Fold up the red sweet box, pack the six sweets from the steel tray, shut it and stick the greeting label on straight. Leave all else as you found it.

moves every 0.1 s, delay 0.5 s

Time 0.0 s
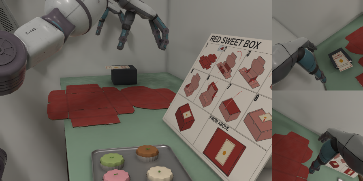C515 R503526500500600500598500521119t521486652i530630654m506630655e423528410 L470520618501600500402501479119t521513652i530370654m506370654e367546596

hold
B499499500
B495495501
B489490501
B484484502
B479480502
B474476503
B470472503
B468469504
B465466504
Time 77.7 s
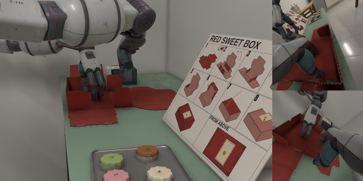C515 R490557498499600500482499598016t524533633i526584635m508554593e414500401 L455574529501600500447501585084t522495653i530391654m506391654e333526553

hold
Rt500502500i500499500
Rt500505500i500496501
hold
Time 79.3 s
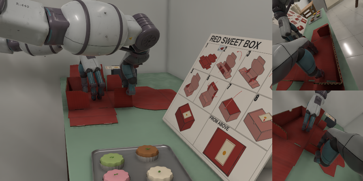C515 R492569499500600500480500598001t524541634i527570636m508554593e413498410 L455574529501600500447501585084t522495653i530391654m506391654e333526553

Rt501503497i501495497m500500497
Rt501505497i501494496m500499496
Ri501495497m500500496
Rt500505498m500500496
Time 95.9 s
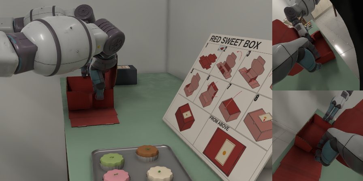C515 R466572494500600500480500598000t524545633i528564635m509556579e402518386 L447557549501600499474501596024t522465653i529419654m506422651e334515564

Lm500505497
hold
hold
L500513500
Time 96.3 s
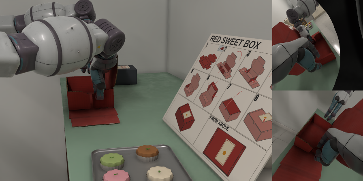C515 R466572494500600500480500598000t524545633i528564635m509556579e402518386 L446551550500600500473500596029t522465653i529419654m505412659e335514566

L500523500
L499525499
L500518500
L500514500
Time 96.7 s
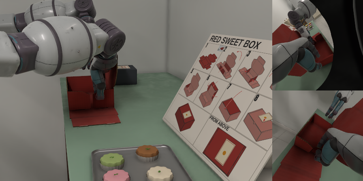C515 R466572494500600500480500598000t524546633i528564635m509556579e402518386 L446549550500600500473500596026t522465653i529419654m505418655e335513566

L499511501
L499509501
hold
Lm501501499
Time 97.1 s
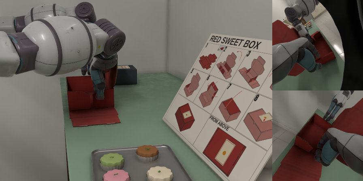C515 R466572494500600500480500598000t524546633i528564635m509556579e402518386 L446556550500600500473500596026t522465653i529419654m505418655e335515564

Li501501500
L500501500
hold
R500501500t500507496i501493496 L500499500t500502500i500498500m500499500
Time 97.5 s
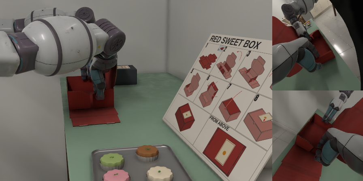C515 R466572494500600500480500598000t524546633i528564635m509556579e402518386 L446561550500600500474500596026t522465653i530418655m505418655e334516563

R500500500t500503499i500498499 L500487500
R500499500t500499500i500501500 L500475500500499500500t500502500m500498500
R500498500 L501476497500495500500t500505500i499496500m500495500
R500497500t500499500i500501500 L501485493500491500500t500508500i499493500m500492500
R499495500t500499500i500501500 L502495489500487500500t500510500i500490500m500490500
R499491500 L503498488500484500500
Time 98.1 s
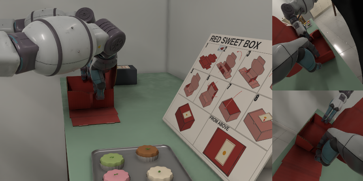C515 R466572494500600500480500598000t524546633i528564635m509556579e402518386 L446561550500600500473500596027t522465653i530418655m506418654e335516563

R498480500t501495500i500504500m500500501 L503501486500482500500
R497470498t501492500i499511500m500499506 L503502486500482500500
R497466495501502500500t500490500i498513500m500500507e506492487 L502502486500483499500
R499472490502506501500t500490500i498513500m500500507 L502502487500483499500
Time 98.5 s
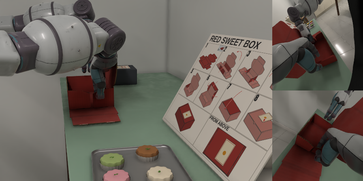C515 R466571494500600500480500598000t523544633i528566636m509556579e402518386 L447552548500600500467500594038t521471653i530413655m506413654e333515565

R503484482503511501500t500491499i498511500m500500507 L502502487500483499500
R506496476504515500500t500490502i499510500m500499506 L503502486500483500500
R508502472505517500500t500493501m500499504 L503503486500483500500
R509502472506518500500t500497500m500499502 L503505488500485499500
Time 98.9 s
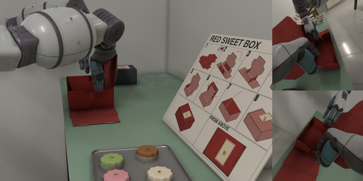C515 R465563494500600500480500598004t524539633i527571635m509556581e403516384 L448551543499600500444499583051t521478653i530406655m506406654e328519563

R509503472505518500500t500501499 L501518491500489499500
R508505471505517499500 L500530495501494500500
R510513468504516499500 L500538498501497500500
R510523466503516499500 L500539499
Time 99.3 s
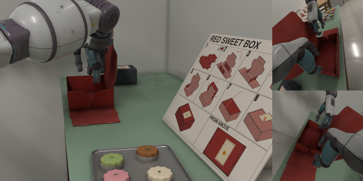C515 R466555487500600504495496600024t524527633i525587636m509555591e402517373 L449552537499600500425500566051t521478653i530406655m506406654e324524561

R510531467502514499500 L499534499
R509536471501511499500 L500525500
R506537481501507499500 L500519501
R503537491 L499518501
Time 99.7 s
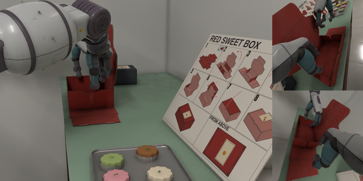C515 R470556475502599511521488597027t524525633i525590636m509554593e394523360 L450559533499600500414499552051t521478653i530406655m506406654e320529557

R501532498 L498514501
R500524501499501500500
R501513502 L499515500m499500500
Li499499501
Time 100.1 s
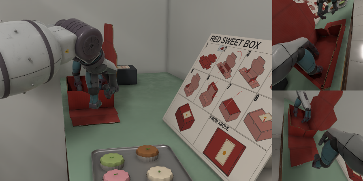C515 R475568461506599514540485590027t524525633i525590636m509554593e384528351 L450573533500600500414500551051t521478653i530406655m506406654e318532553

Lt501501501
Rt501499502 Li500498501
hold
R502504505 L499515501
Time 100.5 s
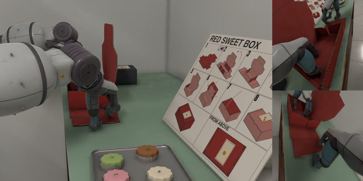C515 R475580459506599514543484589026t524526632i525590636m509554593e380531351 L450574533501600500414501551051t521478653i530407654m506406654e318532553

R501503508
R500503511t502498503 Li501497500
R500503512 Lt502502500
R500503509
Lt502502501i500497501
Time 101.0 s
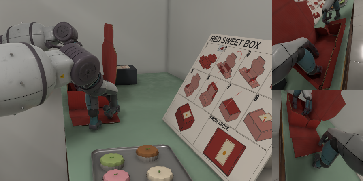C515 R475580459506599513543486589025t523527632i525590636m509554593e381531351 L450574533501600500414501551051t520478653i529407655m505406654e318532553

Rt504500501 Lm501500501
Lt503502501
Rt505501500
R500500505 Li500496501
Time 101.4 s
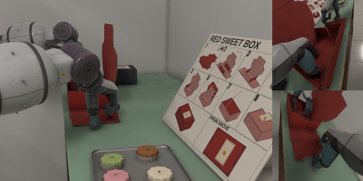C515 R474580461506599513543486589027t523525634i525590636m509554593e381531353 L450574533500600500414500551051t521477653i530406654m505406654e318532553

R500494504t506502500
R500489505t506503499 Lm500499500
R500486506 L498515501t503502500i500495501
R499486508t506504498 L498515501500500501500
R499487510t506504498 Li500494501
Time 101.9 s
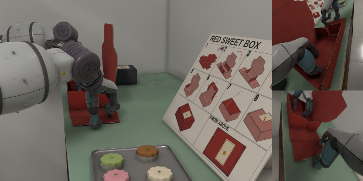C515 R474580461506599513543486589028t522524634i525590636m509554593e381531353 L451574533501600500414500551051t521478653i530407654m506406655e318532553

R498488511t506504498
R498490511t506504498
R498496509t506504498 Li500493501m499499500
R500501505
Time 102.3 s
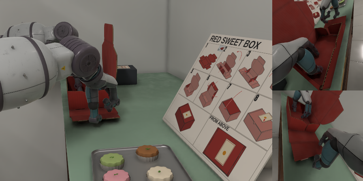C515 R475575462507599513543485589028t523524635i525590636m509554593e382531352 L451574533501600500414501551051t521478653i530407654m506406654e318532553

R502510494
R505518485t504502500
R504526486t502502500 Li499493501
R504527493t497499501 Lt502503501
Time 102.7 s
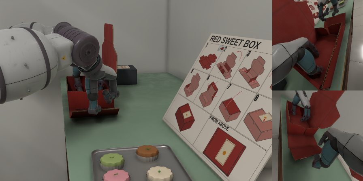C515 R474569464507599514543485589027t525525633i525590636m509554593e383530353 L451574533501600499414501551051t521478653i530407655m506406654e318532553

R502520499t496498501
R501509501500500500500t496498501 Lm501501500
R501503503 Li499493501
R500503504t498499501 Lt502504501i499492501
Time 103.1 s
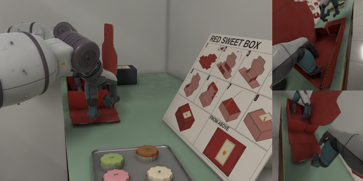C515 R475574460506599514543485589024t529528632i525590636m509554593e382530351 L450574533501600499414501551051t522478653i530406655m505405654e318532553

R500503506t499499501
R500503508
R500503508t500499500
R500502507
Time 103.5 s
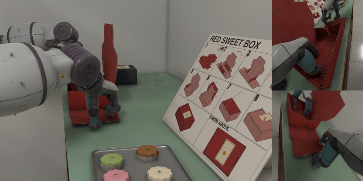C515 R475580459507599514543485589025t525527633i525590636m509554593e380531351 L450574533501600499414501552051t522478653i530407655m506405654e318532553

R500499506 Li500491500
R500495505t502500500
R500491505 Lt502505500
R500491504t503501500
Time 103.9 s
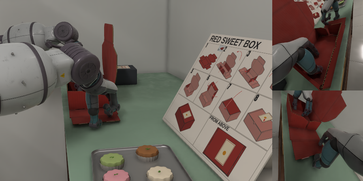C515 R475580461507599514543485589026t523526633i525590636m509554593e381532352 L450574533500600499414501552051t521478653i530407655m506406654e318532553

R500495504
Rt504502499
R501502503 Lm499500501
Lt502504501i500493501
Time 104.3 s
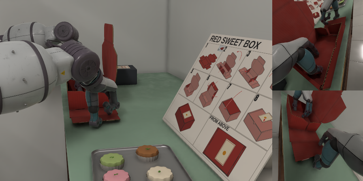C515 R474578462507599514543485589028t522524634i525590636m509554593e381532353 L451574533500600500414500552052t521478653i530405654m506406654e318532553

R500501503
R500496505 Lm499499500
R500491506t504501500 Li500494501
R500487507 Lm500498500
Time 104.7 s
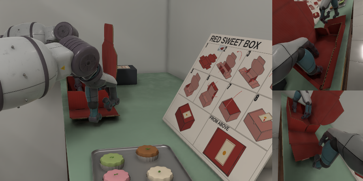C515 R474576462507599514543485589027t523525634i525590636m509554593e381531353 L451574533500600500414500551052t521478653i530405654m506406654e318532553

R499484509 Li500495501
R498482511 Lm501500500
R498481512
R497480515t502501499
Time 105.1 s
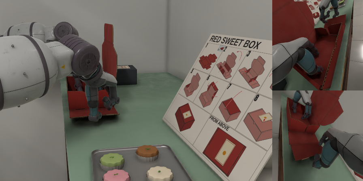C515 R474574463507599514543485589027t524526633i525590636m509554593e382531353 L451574533500600500414500551052t521478653i530404654m505406654e318532553

R497479517 Li500496501
R497479520
R496480523
R495482526t501500500
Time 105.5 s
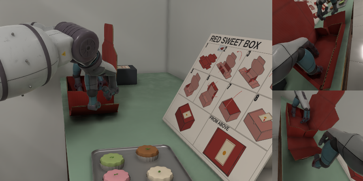C515 R473566466507599514543484589026t525526633i525590636m509554593e384530353 L451574533501600499414501551053t522478653i530405655m506405654e318532553

R495484527t500500501
R494486529
R494488529 Li499496500
R495489530 Li499497500
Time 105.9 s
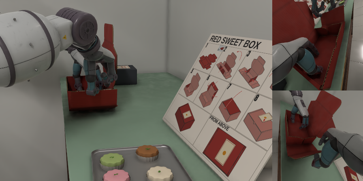C515 R472557472507599514543485589026t526526633i525590636m509554593e386528357 L451574533501600499414501551053t522479653i530405655m506406654e318532553

R495491530t499500500
R494496530
R494500529
R495504528
